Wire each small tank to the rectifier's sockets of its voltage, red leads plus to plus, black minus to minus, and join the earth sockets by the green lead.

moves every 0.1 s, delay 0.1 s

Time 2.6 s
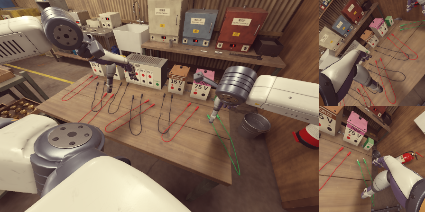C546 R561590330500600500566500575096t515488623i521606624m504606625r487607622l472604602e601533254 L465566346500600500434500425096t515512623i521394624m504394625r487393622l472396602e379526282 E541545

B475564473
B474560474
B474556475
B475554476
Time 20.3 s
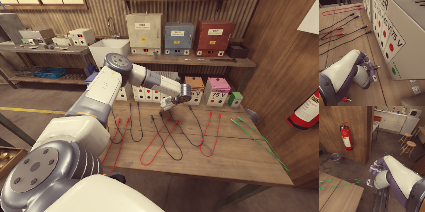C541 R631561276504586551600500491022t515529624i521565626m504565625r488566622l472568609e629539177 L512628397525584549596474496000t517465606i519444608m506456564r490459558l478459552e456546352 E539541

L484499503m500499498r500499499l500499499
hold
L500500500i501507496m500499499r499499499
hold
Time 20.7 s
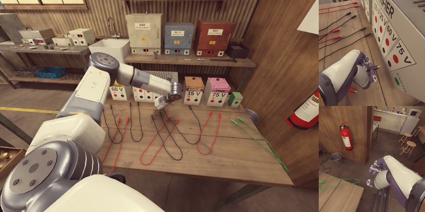C541 R631561276504586551600500491022t515529624i521565626m504565625r488566622l472568609e629539177 L508628397528583548595471494001t517466606i519444608m506455563r490459557l478458551e450546351 E539541

hold
Lt500494497r500498499
hold
hold
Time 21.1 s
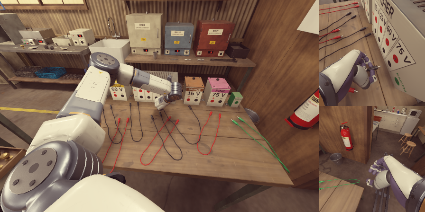C541 R631561276504586551600500491022t515529624i521565626m504565625r488566622l472568609e629539177 L508627397528583548596471495001t517466606i519444608m506455562r490457556l478458551e450546351 E539541

L500500508496501500500
L500500515494501500500
L501499518495501500500
L501500515
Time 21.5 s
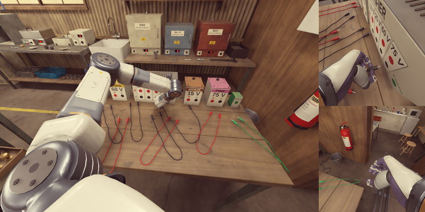C541 R631561276504586551600500491022t515529624i521565626m504565625r488566622l472568609e629539177 L508628402528585543595471495001t517466606i519444608m506455562r490457556l478458551e451546351 E539541

L501499512
L501500509
L501500506
L501500504
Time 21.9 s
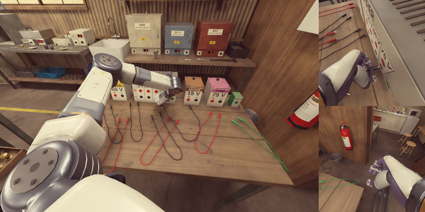C541 R631561276504586551600500491022t515529624i521565626m504565625r488566622l472568609e629539177 L508628406528586543596471495001t517466606i519444608m506455562r490457556l478458551e452547352 E539541

L500500503
L500500503t501493497i502509495
Lt501491496i502510494
Lt501490495i502512493
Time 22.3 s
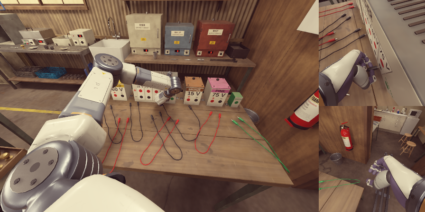C541 R631561276504586551600500491022t515529624i521565626m504565625r488566622l472568609e629539177 L509627406528586543595471495001t516465606i519444608m506455562r490457556l478458551e453547352 E539541

Lt502488494i503513492
Lt502487493i502514491
Lt503486492
Lt503488494i502513492
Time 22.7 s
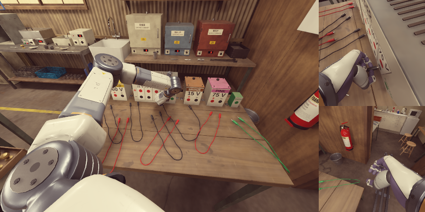C541 R631561276504586551600500491022t515529624i521565626m504565625r488566622l472568609e629539177 L509627406529586543595471495001t515465606i519444608m506455562r490457556l478458551e453547352 E539541

Li503513491
L500500501t503486493i503515490
L503499504498500500500t505479487i504521484m500500501r500500501
L504499506497500500500t505476485i505523481
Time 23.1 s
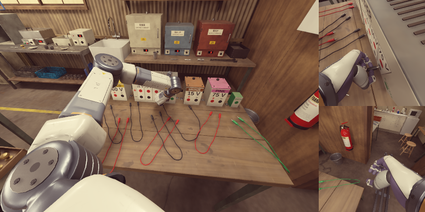C541 R631561276504586551600500491022t515529624i521565626m504565625r488566622l472568609e629539177 L509627406528586542596471495001t515465606i519444608m506455563r490457556l478458551e453547352 E539541

L504498509
L503499510i506524480r500500499
L503499511500501500500m500500499
L503499512
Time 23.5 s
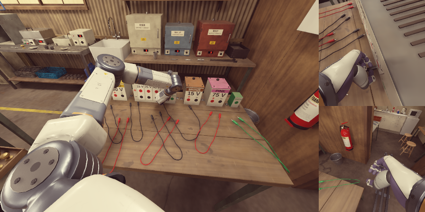C541 R631561276504586551600500491022t515529624i521565626m504565625r488566622l472568609e629540178 L509627409528587540596471496000t513464605i518443608m506455563r490457556l478458551e455548352 E539541

L504499513
L504499511
L503498511t508476484i506524481
L503498512
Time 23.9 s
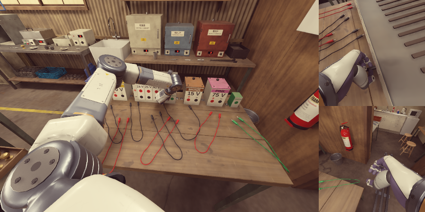C541 R631561276504586551600500491022t515529624i521565626m504565625r488566622l472568609e629540178 L510628410528587540596471496000t513463605i518443608m506455562r490457556l478458551e456548353 E539541

hold
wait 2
L501499504
L500500498t506482489i504520487e498495500
L500501497t502493497i501508497
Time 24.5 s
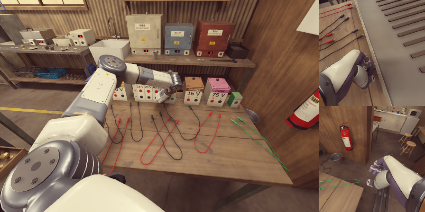C541 R631561276504586551600500491022t515529624i521565626m504565625r488566622l472568609e629539178 L509628410528587541596471496000t513463605i518443608m506455562r490457556l478458551e455548352 E539541

L500500497t499501500i500499500
Lt499503500i500497500
L500500498t499504499i500495499
L498495496500499501500t501508500i499492499m500501505r500502504l500501504
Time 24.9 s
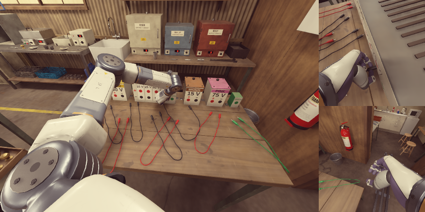C541 R631561276504586551600500491022t515529624i521565626m504565625r488566622l472568609e629540177 L509628409529587541595471496003t513466605i518440609m506455562r490457556l478458551e455547352 E539541

L492487493500498502500t503505501m500501506r500501504l500501503
L479482489501497504500i499497500m500500506r500502507l501502506
L465482486501495506500t503500501m500500506l500501503
L452492488502494507500i500501500m500500506r500500503l500500503e465502495
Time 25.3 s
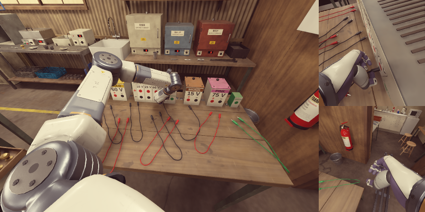C541 R631561276504586551600500491022t515529624i521565626m504565625r488566622l472568609e629540177 L504623405524587542597474498012t516472606i517434608m506456569r490459562l478460556e448544351 E539541

L446502492502493508500r500500502l500500502e464508494
L443510495502493508500r500500502
L444512496502493508500m500500501
L444514495501493509500r500500502l501500501e469513491
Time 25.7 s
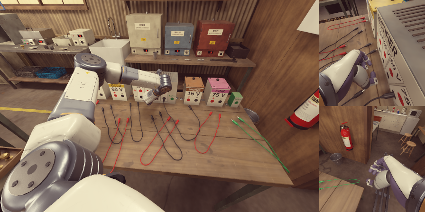C541 R631561276504586551600500491022t515529624i521565626m504565625r488566622l472568609e629540177 L482623402511588546598484507011t517472607i517434608m506456574r490459565l478461558e434547348 E539541

L444514495502492509500e470514490
L446513496502493508500
L451512497502494507500
L461509498501495506500
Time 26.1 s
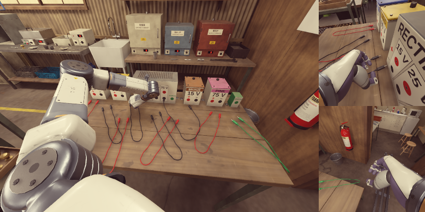C541 R631561276504586551600500491022t515529624i521565626m504565625r488566622l472568609e629539177 L460628401497587549599495516011t517472607i517434608m506456574r490459566l479461559e423551344 E539541

L474507498501496504500
L487503499
L496501500500499501500
hold
